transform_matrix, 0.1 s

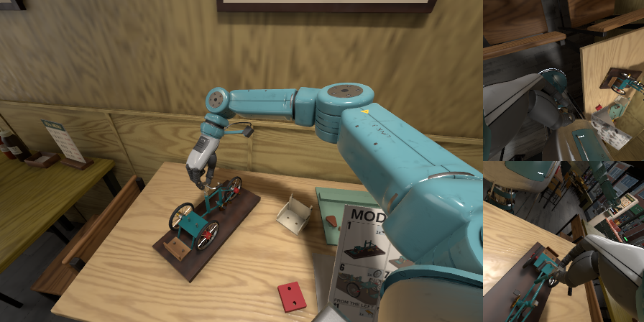R 531 -202 193, 0 2 -100, -28 96 2, 1, tips 16 36 124, 16 58 125, 6 45 63. L 417 365 248, -30 -95 0, 0 0 100, 9, tips 15 -30 124, 15 -64 126, 6 -43 74. Base. Head -36 39. Camera 146 -51 593, 63 -46 -62, -59 -81 0
right matrix: -0.960 -0.281 0.000 0.531 -0.281 0.960 0.020 -0.202 -0.005 0.019 -1.000 0.193; gripper: 0.001; thumb: 0.016 0.036 0.124; index: 0.016 0.058 0.125; middle: 0.006 0.045 0.063
left matrix: 0.953 0.000 -0.303 0.417 -0.303 0.004 -0.953 0.365 0.001 1.000 0.004 0.248; gripper: 0.009; thumb: 0.015 -0.030 0.124; index: 0.015 -0.064 0.126; middle: 0.006 -0.043 0.074
base: 0.000 0.000 0.000
head: -0.627 0.672

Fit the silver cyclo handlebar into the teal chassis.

right matrix: -0.955 -0.296 -0.005 0.532 -0.296 0.955 0.013 -0.201 0.001 0.014 -1.000 0.187; gripper: 0.000; thumb: 0.019 0.059 0.115; index: 0.020 0.036 0.116
left matrix: 0.953 0.000 -0.303 0.418 -0.303 0.004 -0.953 0.365 0.001 1.000 0.004 0.247; gripper: 0.008; index: 0.015 -0.064 0.125; middle: 0.006 -0.044 0.074
head: -0.625 0.673
